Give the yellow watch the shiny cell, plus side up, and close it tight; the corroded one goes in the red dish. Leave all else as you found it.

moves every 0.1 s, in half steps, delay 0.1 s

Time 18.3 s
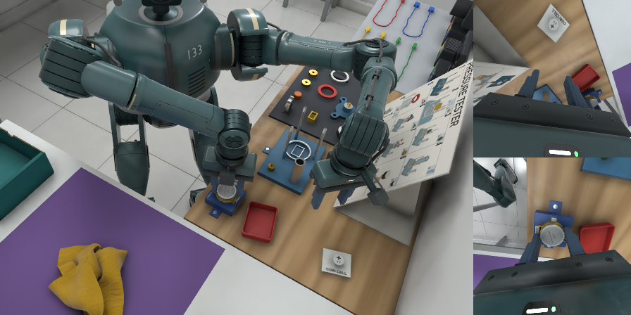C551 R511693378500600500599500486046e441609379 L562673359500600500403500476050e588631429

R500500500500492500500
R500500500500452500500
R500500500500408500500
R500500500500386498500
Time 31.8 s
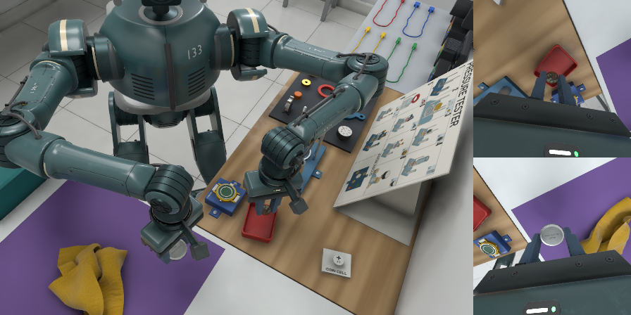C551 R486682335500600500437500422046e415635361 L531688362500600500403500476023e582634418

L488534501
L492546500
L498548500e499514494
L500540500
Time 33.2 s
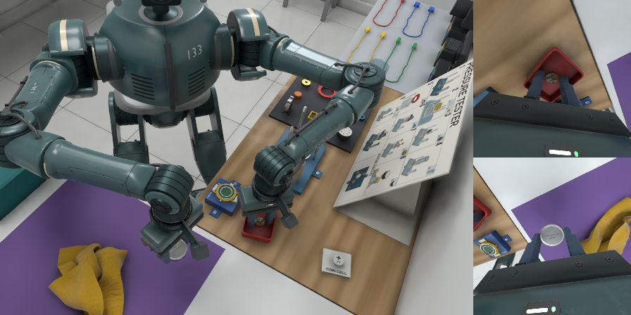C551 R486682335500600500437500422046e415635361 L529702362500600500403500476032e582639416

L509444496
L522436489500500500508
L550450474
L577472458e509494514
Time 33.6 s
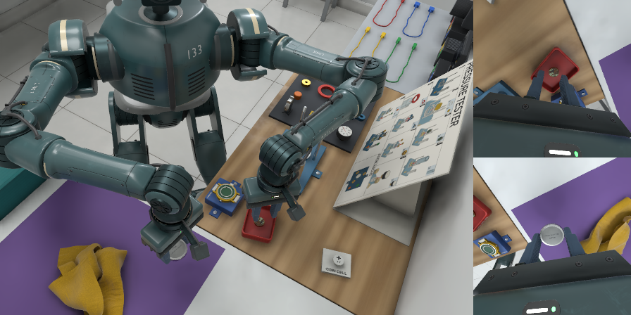C551 R486682335500600500437500422046e415635361 L531691361500600500403500476033e582635418

L591490451e506500507
L595498450e505506505
L596500452e502510500
L594500452e494506491
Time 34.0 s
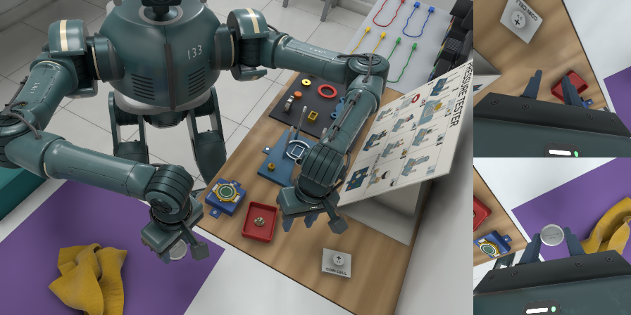C551 R486682335500600500437500422046e415635361 L550687351500600500403500476040e583635419

L586502454
L577504458
L557512469
L535520482
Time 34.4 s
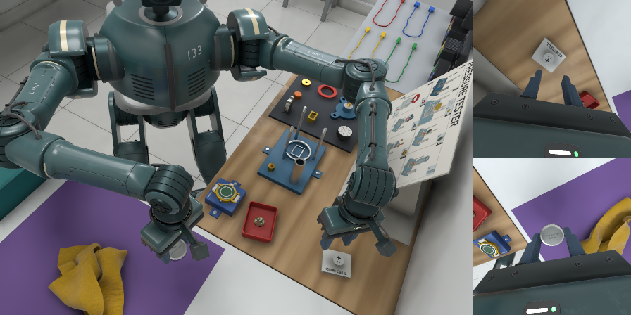C551 R486682335500600500437500422046e415635361 L569688342500600501403500476040e581637416

L516514490
hold
hold
L498502500
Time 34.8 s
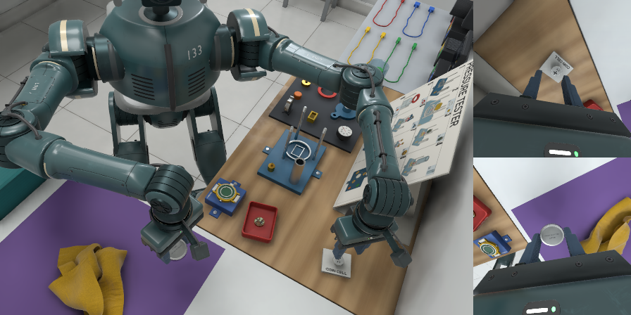C551 R486682335500600500437500422046e415635361 L574690339500600500403500476040e580639415

L498504500500500500493
L491514496
L484526493
L487532495
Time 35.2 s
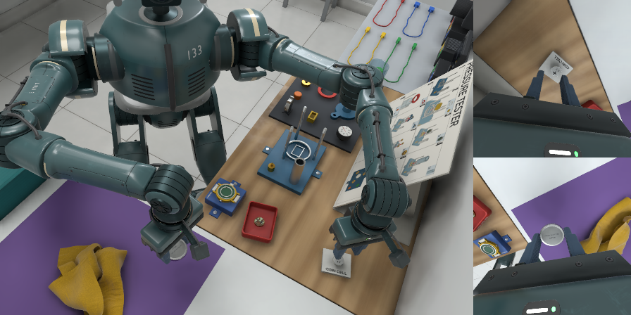C551 R486682335500600500437500422046e415635361 L573692339500600500403500476033e580639414

L496530499
L500522500
L500512500
hold
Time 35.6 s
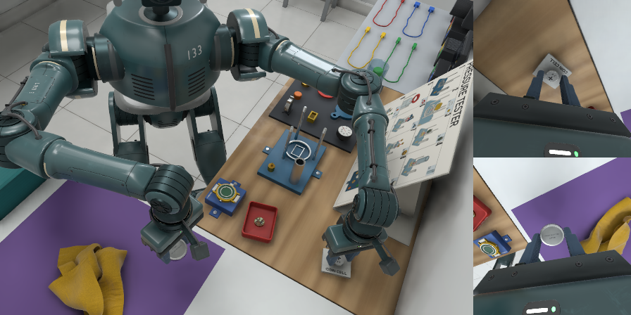C551 R486682335500600500437500422046e415635361 L571698339500600500403500476033e580642414

L500502500
L500502500500500500481
hold
hold
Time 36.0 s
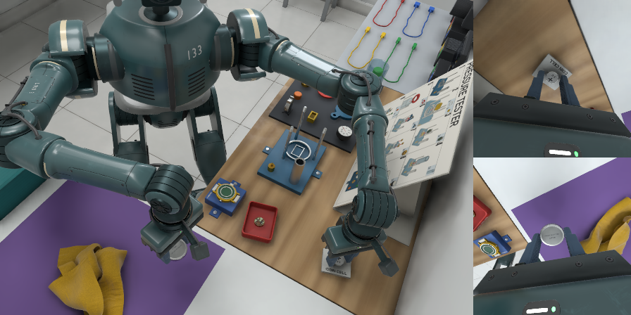C551 R486682335500600500437500422046e415635361 L571699339500600500403500476027e580642414

hold
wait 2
L500482500
L498462502
L487442507e500470508
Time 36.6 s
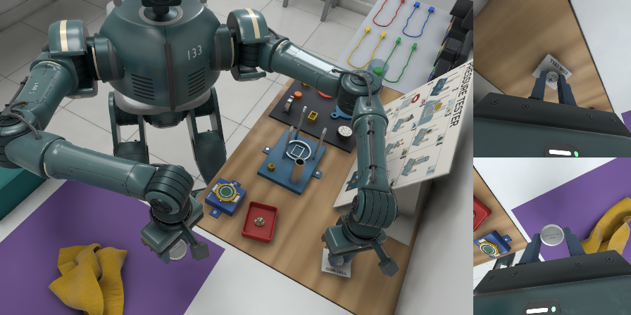C551 R486682335500600500437500422046e415635361 L571697339500600500403500476023e580642414

L475436516e503466514
L450454534e511472520
L425478550e516480527
L412492557
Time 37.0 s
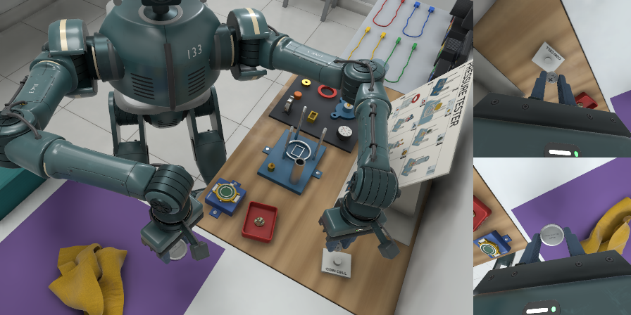C551 R486682335500600500437500422046e415635361 L565686342500600500403500476023e581636416

L410498557
L409500560
L409502560
L408500558
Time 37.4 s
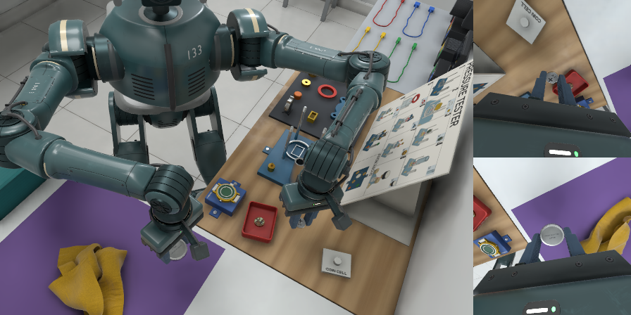C551 R486682335500600500437500422046e415635361 L546685355501600500403501476023e583633420

L408500558
L410500557e485482489
L410502557
L418502553
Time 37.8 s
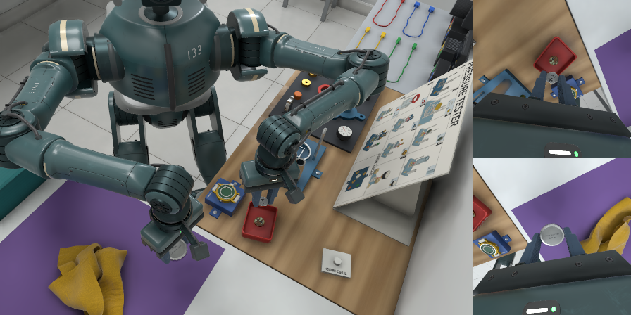C551 R486682335500600500437500422046e415635361 L526685367500600500403500476023e582631419

L427504547
L448512534
L468518522
L486514509
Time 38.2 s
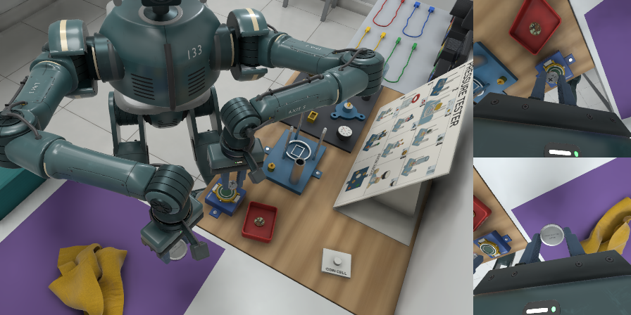C551 R486682335500600500437500422046e415635361 L512685376500600500403500476023e577629414

L495506503
hold
hold
L502514498
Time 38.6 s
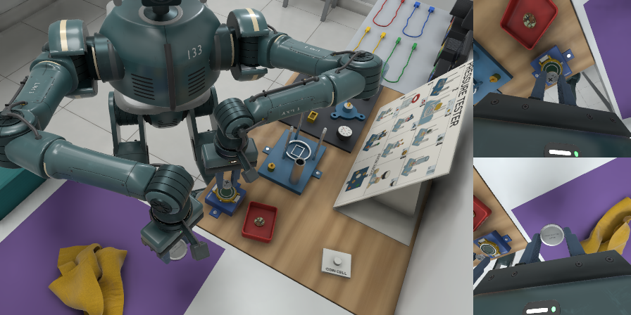C551 R486682335500600500437500422046e415635361 L509688378500600500403500476023e576629413

L503528497
L504530499
L502522500
L500516500
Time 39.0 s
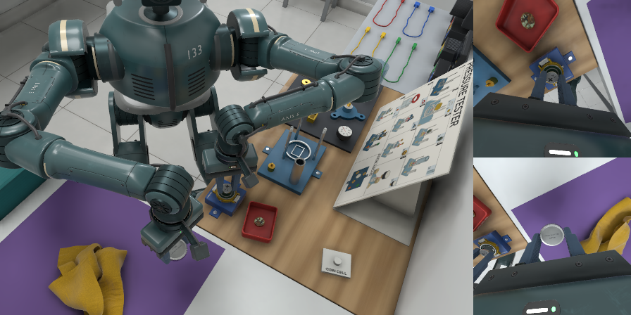C551 R486682335500600500437500422046e415635361 L509692378500600500403500476023e576632413

L500512500
hold
L500502500
hold
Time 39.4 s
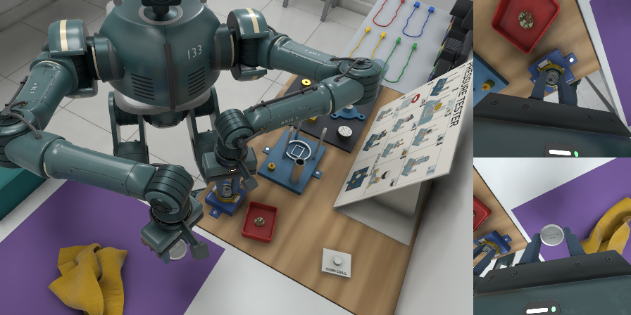C551 R486682335500600500437500422046e415635361 L509694378500600500403500476023e576633412

hold
L500502500500500500510
L500502500500500500509
hold
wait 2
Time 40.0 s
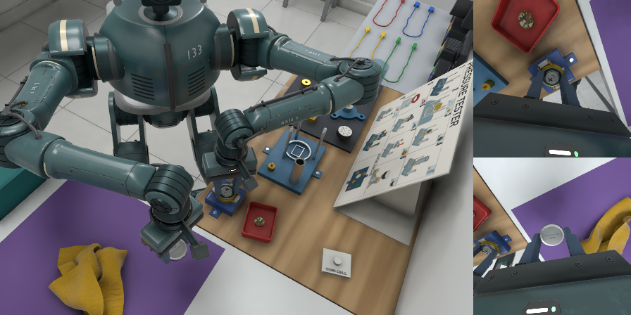C551 R486682335500600500437500422046e415635361 L509694378500600500403500476032e576633412

hold
L500486500e497486503
L500468500
L502444500
L512432497500500500538
L536432488
